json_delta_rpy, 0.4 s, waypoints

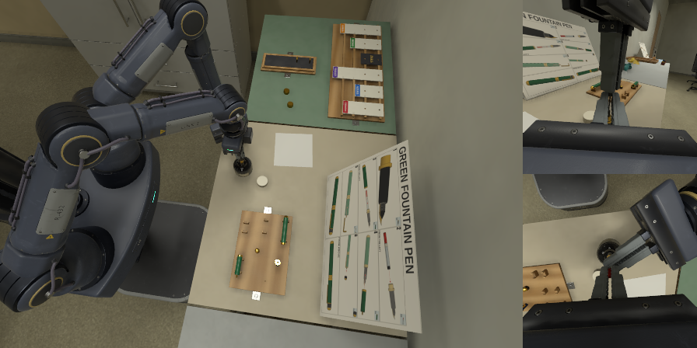R 422 218 131, 1 0 -100, 3 100 0, 5. L 418 224 103, 50 -87 0, -87 -50 -1, 5. Base. Camera 575 -185 895, -9 40 -91, 99 14 -4

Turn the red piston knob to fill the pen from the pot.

{"right": {"position": {"x": -1.1, "y": -0.4, "z": -1.0}, "rotation": {"roll": -0.3, "pitch": 0.4, "yaw": -49.8}, "grip": 0.06}, "left": {"position": {"x": 0.4, "y": 1.0, "z": -0.1}, "rotation": {"roll": -0.4, "pitch": 0.0, "yaw": 0.3}, "grip": 0.00}, "base": {"forward": -0.5, "left": -0.3, "turn_left": 0.0}}
